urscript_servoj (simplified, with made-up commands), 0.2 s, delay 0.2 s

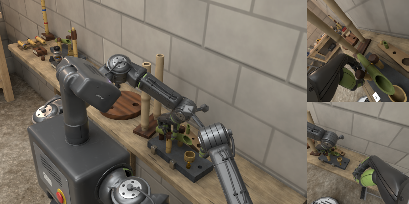R joints 99 80 -57 138 100 -80 72, 331 -205 309, -1 42 -91, 100 0 -1, 0, tips 15 42 124, 24 50 125, 6 51 125, -10 41 60, -22 40 55. L joints 109 8 -116 87 92 -103 146, 488 91 130, -3 4 -100, -27 -96 -3, 27, tips 16 -23 124, 24 -65 125, 6 -65 125, -10 -43 56, -22 -42 51. Torso joints 346. Base. Camera -311 -658 971, 58 62 -53, 75 -66 4
right: servoj([1.7324, 1.4010, -0.9933, 2.4079, 1.7509, -1.3946, 1.2501])
right: rq_move(255)
right: set_thumb([0.015, 0.042, 0.124])
right: set_index([0.024, 0.050, 0.125])
right: set_middle([0.006, 0.051, 0.125])
right: set_ring([-0.010, 0.041, 0.060])
right: set_little([-0.022, 0.040, 0.055])
left: servoj([1.9031, 0.1336, -2.0183, 1.5153, 1.6039, -1.7970, 2.5505])
left: rq_move(184)
left: set_thumb([0.016, -0.023, 0.124])
left: set_index([0.024, -0.065, 0.125])
left: set_middle([0.006, -0.065, 0.125])
left: set_ring([-0.010, -0.043, 0.056])
left: set_little([-0.022, -0.042, 0.051])
set_torso([0.346])
set_base([0.000, 0.000, 0.0000])

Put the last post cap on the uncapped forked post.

right: servoj([1.7330, 1.4007, -0.9928, 2.4085, 1.7515, -1.3952, 1.2509])
right: set_thumb([0.016, 0.045, 0.123])
right: set_index([0.024, 0.049, 0.125])
right: set_middle([0.006, 0.050, 0.124])
right: set_little([-0.021, 0.040, 0.055])
left: servoj([1.9409, 0.1619, -1.9822, 1.5500, 1.6140, -1.8004, 2.5647])
left: rq_move(163)
left: set_thumb([0.015, -0.022, 0.124])
left: set_index([0.024, -0.071, 0.125])
left: set_middle([0.006, -0.072, 0.125])
left: set_ring([-0.010, -0.041, 0.059])
left: set_little([-0.021, -0.040, 0.055])
set_base([0.000, 0.000, -0.0001])
